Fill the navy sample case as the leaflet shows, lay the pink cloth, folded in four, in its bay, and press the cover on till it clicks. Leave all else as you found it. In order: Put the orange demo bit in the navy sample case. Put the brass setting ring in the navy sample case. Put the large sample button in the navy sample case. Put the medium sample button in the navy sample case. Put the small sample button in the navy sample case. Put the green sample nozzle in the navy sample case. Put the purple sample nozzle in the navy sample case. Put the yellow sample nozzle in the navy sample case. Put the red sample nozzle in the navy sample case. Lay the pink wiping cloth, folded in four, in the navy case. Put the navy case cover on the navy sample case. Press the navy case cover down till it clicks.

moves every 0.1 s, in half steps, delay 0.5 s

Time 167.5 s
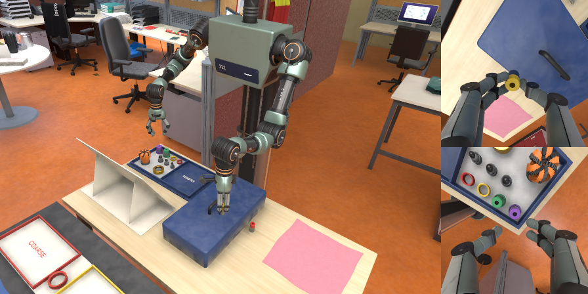C533 R429709603500600500400500501040t500471646i512528647m488528647e457634681 L509691451500600500499500600014t500515645i512483647m488485646e556653514

B446460425
B445460423
B446460424
B448461425
B452464430
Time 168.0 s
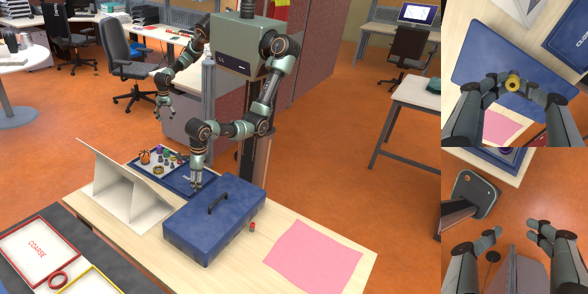C533 R434709653500600500402500521040t500471646i512528647m488528647e479634725 L482690488500600500519500598014t500515645i512483647m488485646e540653541

B456467437
B462471446
B469476455
B478483467
B486488478
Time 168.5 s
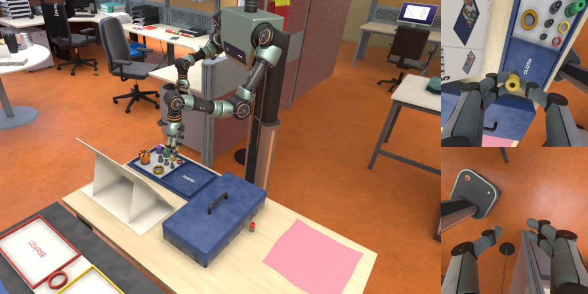C533 R458709717500600500412500548040t500471646i512528647m488528647e520635773 L458690546500600499546501589014t500515645i512483647m488485646e527653579

B495495491
hold
hold
hold
hold
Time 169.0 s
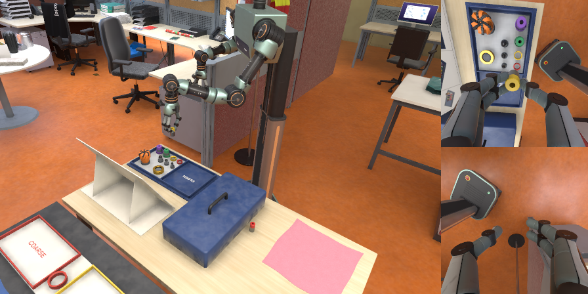C533 R481709751500600500422500562040t500471646i512528647m488528647e548635793 L452690583500600499560501580014t500515645i512483647m488485646e526652601

hold
hold
hold
hold
hold
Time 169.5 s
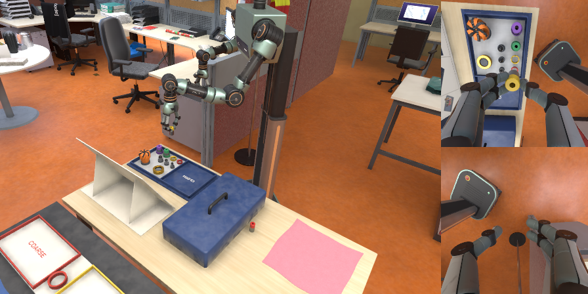C533 R481709751500600500422500563040t500471646i512528647m488528647e548635793 L450691583500600500561500579014t500515645i512483647m488485646e525653601

L503524499
L504552501
L503576503t500489496i500512495
L501584503
L502590501
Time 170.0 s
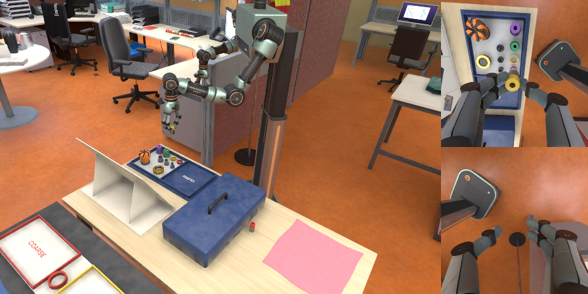C533 R482709752500600500422500563040t500471646i512528647m488528647e548635793 L451690584500600500561500579014t500515645i512483647m488485646e525653601

L502582501
L502572501
L502558501
L503544499
L503532499
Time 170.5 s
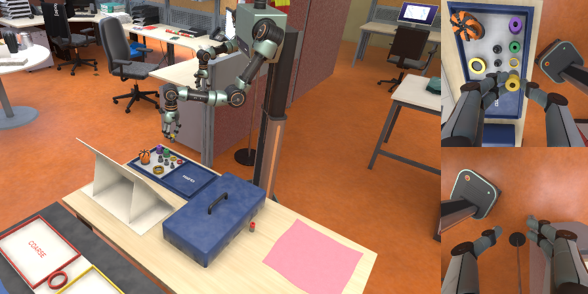C533 R482709752500600500422500563040t500471646i512528647m488528647e548635793 L451708584500600500561500579014t500516645i512483646m488485646e528654603

L503516499
hold
hold
hold
hold
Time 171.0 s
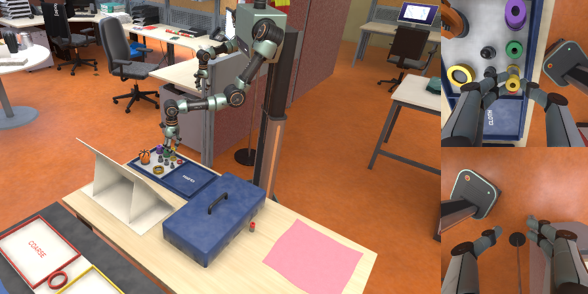C533 R482709752500600500422500563040t500471646i512528647m488528647e548635793 L450725584500600500561500579014t500516645i512483646m488485646e527654603

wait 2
L503500499
L503504499
L503506499
L503506499
L503506499
L503508499
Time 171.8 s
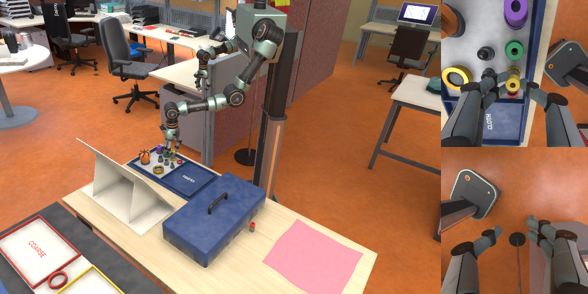C533 R482709752500600500422500563040t500471646i512528647m488528647e548635793 L450727584500600500561500579014t500516645i512483646m488485646e527654603

L502508501
L502506501
L502504501
hold
L503500499
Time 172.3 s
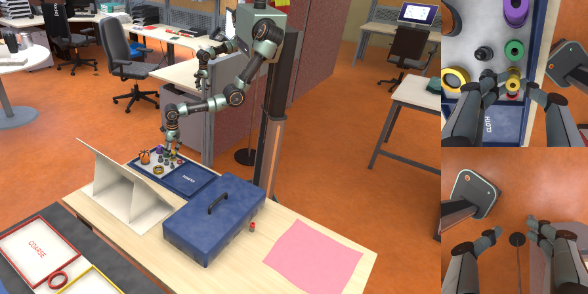C533 R482709752500600500422500563040t500471646i512528647m488528647e548635793 L451729584500600500561500579014t500516645i512483646m488485646e526653603

hold
hold
Lt500494498i500505498m500504499
Lt500499500i500500501m500500501
Lt500502500i500499500m500498500
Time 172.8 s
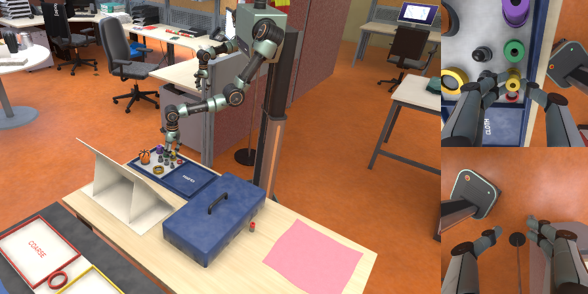C533 R482709752500600500422500563040t500471646i512528647m488528647e548635793 L450730584500600500561500579015t500516646i512483646m488485646e526653603

L503502499t500503500i500497500m500497500
Lt500504499i500497499m500496499
Lt500508500i500492500m500492500
Li500492500
Lt500505500i500496500
hold
Li500501500
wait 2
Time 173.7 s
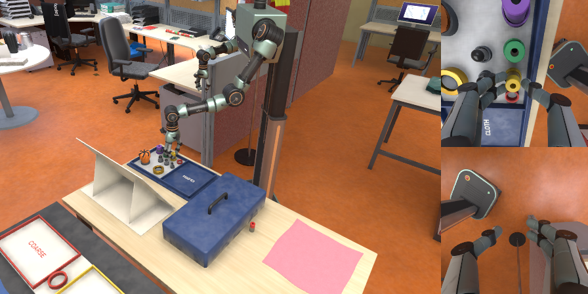C533 R482709752500600500422500563040t500471646i512528647m488528647e548635793 L450731584500600500561500579028t500523646i512477646m488479646e526653603

L503476499
L503454497
L509436486
L519432471500504500500
L530432447503510499500
L539434427503514499500
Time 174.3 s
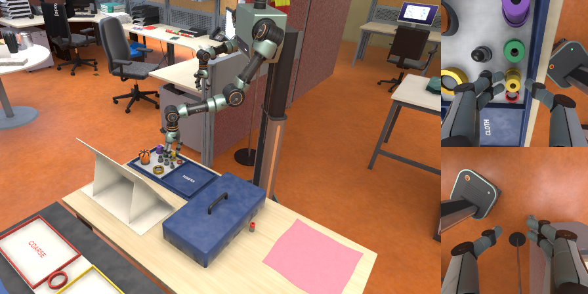C533 R482709752500600500422500563040t500471646i512528647m488528647e548635793 L450729584500600500561500579034t500526645i512475646m488475646e526653603

L544438418501516498500
L544438418500518500500
L538446429500516500500
L535454438500514500500
L526462450501510498500
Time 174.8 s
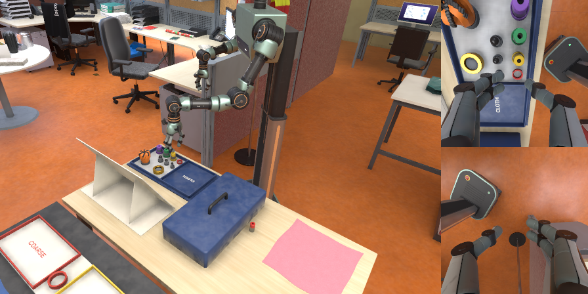C533 R482709752500600500422500563040t500471646i512528647m488528647e548635793 L455714576500600500565500576034t500526645i512475646m488475646e531655598

L522472463501508498500
L511484481
hold
hold
hold
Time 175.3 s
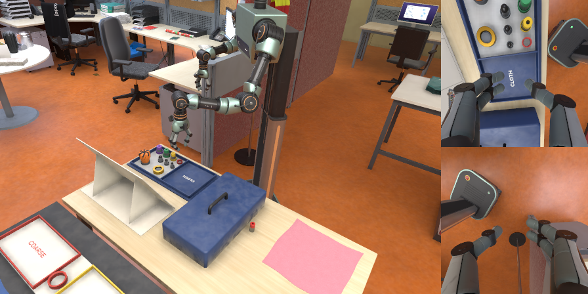C533 R482709752500600500422500563040t500471646i512528647m488528647e548635793 L465699556500600500575500566034t500526645i512475646m488475646e541651579

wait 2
B499506505
B499518513
B498531522
B496542530
B495552538
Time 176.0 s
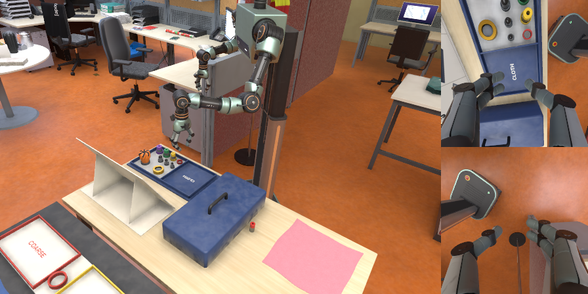C533 R482709752500600500422500563040t500471646i512528647m488528647e548635793 L466697553500600500577499564034t500526645i512475646m488475646e541650576

B494558543
B493563546
B493563546
B493563546
B494559545
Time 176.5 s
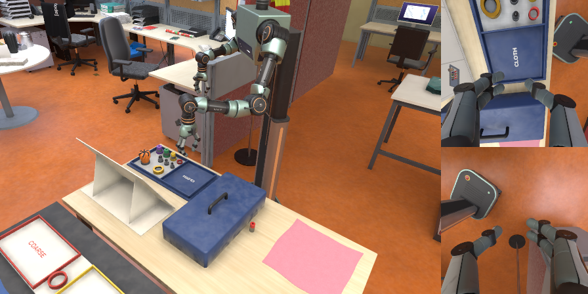C533 R481710732500600500418500557040t500471646i512528647m488528647e544635774 L480697533501600500572500570034t500526645i512475646m488475646e556650557

B495553540
B496544533
B497534525
B498521516
B499508507
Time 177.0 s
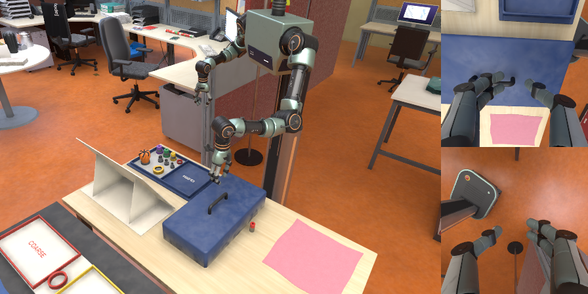C533 R485709684500600500409500542040t500471646i512528647m488528647e539635737 L519697488500600500559499581034t500526645i512475646m488475646e589650526

hold
hold
hold
hold
hold
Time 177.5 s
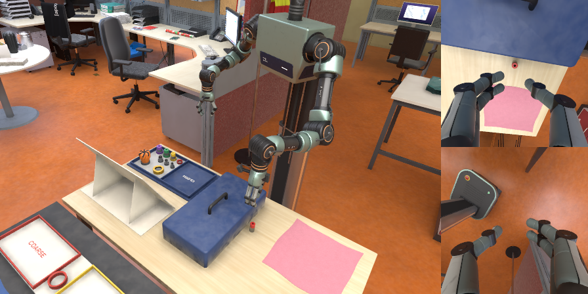C533 R492709658500600501406500533040t500471646i512528647m488528647e539635720 L544697465500600501550499586034t500526645i512475646m488475646e606650513

hold
hold
hold
hold
L501524503
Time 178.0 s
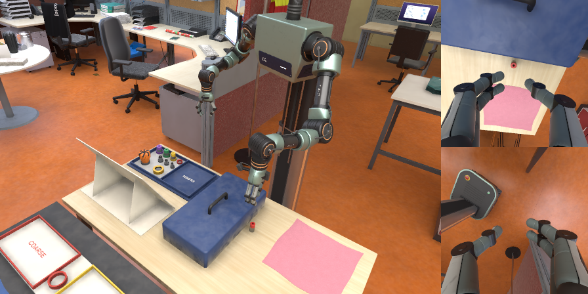C533 R491709659500600500406500533040t500471646i512528647m488528647e539635720 L543697467500600500550500586034t500526645i512475646m488475646e606650514

L504552501t500496499i500502499m500503499
L506572500t500499500i500501500m500501500
L504582499t500496499i500502500m500503500
L503584503t500493498i500505499m500505499
L503578503t500501500i500500501m500500501
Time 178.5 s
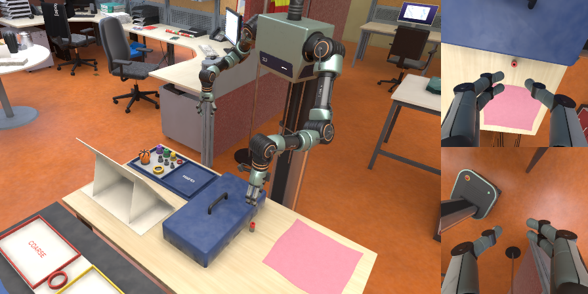C533 R491709659500600500406500533040t500471646i512528647m488528647e539635720 L543697466500600500550500586034t500526645i512475646m488475646e606650514

L503568503t500503501
L504558501497500501500i500498501m500497501
L504544501
L504532501
L502516501
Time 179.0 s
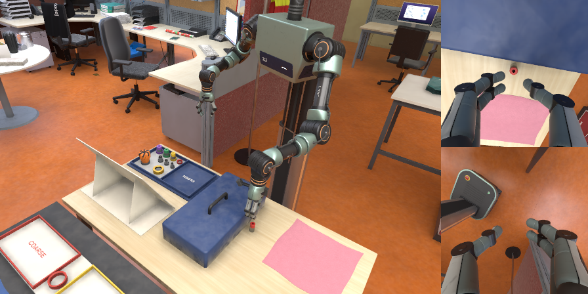C533 R491709659500600500406500533040t500471646i512528647m488528647e539635720 L544718467501600501550499586025t500520644i512478646m488479646e603652518

hold
hold
L502498501
hold
hold
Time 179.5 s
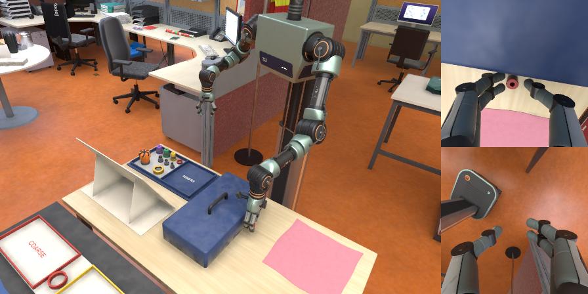C533 R491709659500600500406500533040t500471646i512528647m488528647e539635720 L544731467500600500550500586031t500524645i512477647m488477647e600653520

L503498497t500496500i500505500m500505500
L504498495t500495500m500506500
L503498497502498501500i500505500
Lt500495500i500505500m500506500
L502498501500500500500t500495500i500505500m500506500
Li500505500m500506500
Lt500495500i500506500m500506500
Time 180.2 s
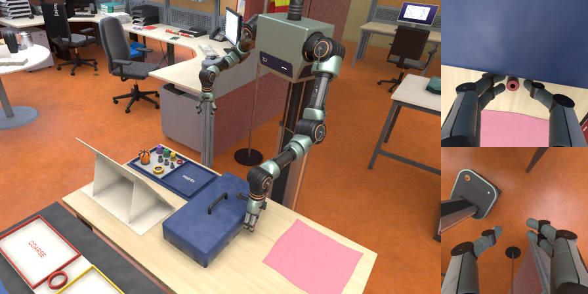C533 R491709659500600500406500533040t500471646i512528647m488528647e539635720 L544732466500600500550500586025t500522645i512480647m488480647e600652519

Lt500501500i500501500m500506500
Lt500497499i500503499m500503499
Lt500492497i500506497m500506497
Lt500487495i500509496m500507496
Lt500490496i500507497m500506497
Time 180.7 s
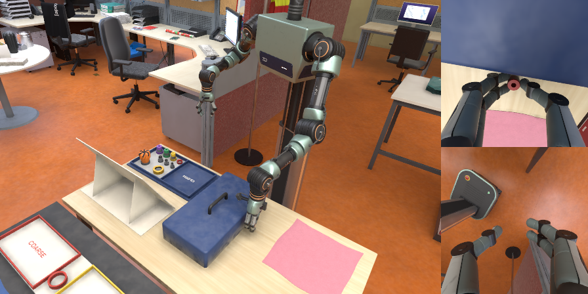C533 R491709659500600500406500533040t500471646i512528647m488528647e539635720 L544732466500600500550500587014t500517646i512485647m488487647e600652519

Lt500490496m500507497
Lt500490496i500507497
Li500508497m500508497
hold
L502486501t500489496
L502466501
